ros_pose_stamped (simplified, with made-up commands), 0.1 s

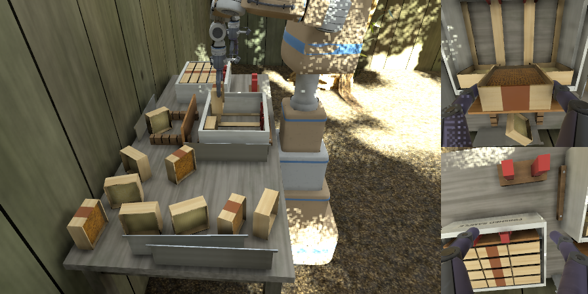R 339 -314 236, 0 0 -100, 16 99 0, 111, tips 0 -64 146, 0 64 146. L 383 64 221, 1 0 -100, 0 100 0, 102, tips 0 61 146, 0 -58 147. Base. Camera 264 1205 728, 9 -81 -58, -100 -8 -4
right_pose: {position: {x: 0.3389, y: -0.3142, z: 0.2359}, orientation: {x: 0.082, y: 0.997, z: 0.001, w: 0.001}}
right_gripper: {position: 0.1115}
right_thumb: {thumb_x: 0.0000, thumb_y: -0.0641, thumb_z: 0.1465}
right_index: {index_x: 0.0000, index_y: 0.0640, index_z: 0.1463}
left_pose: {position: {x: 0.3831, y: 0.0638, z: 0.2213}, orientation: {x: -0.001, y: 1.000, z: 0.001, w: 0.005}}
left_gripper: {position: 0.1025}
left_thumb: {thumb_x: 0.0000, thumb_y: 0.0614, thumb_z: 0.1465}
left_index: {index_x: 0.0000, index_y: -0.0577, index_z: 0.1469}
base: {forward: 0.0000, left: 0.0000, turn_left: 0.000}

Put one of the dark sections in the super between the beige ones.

right_pose: {position: {x: 0.3390, y: -0.3142, z: 0.2359}, orientation: {x: 0.082, y: 0.997, z: 0.001, w: 0.001}}
right_gripper: {position: 0.1111}
right_thumb: {thumb_x: 0.0000, thumb_y: -0.0640, thumb_z: 0.1465}
right_index: {index_x: 0.0000, index_y: 0.0637, index_z: 0.1463}
left_pose: {position: {x: 0.3827, y: 0.0634, z: 0.2001}, orientation: {x: -0.001, y: 1.000, z: 0.001, w: 0.005}}
left_gripper: {position: 0.0875}
left_thumb: {thumb_x: 0.0000, thumb_y: 0.0468, thumb_z: 0.1479}
left_index: {index_x: 0.0000, index_y: -0.0352, index_z: 0.1471}
base: {forward: 0.0000, left: -0.0001, turn_left: 0.000}
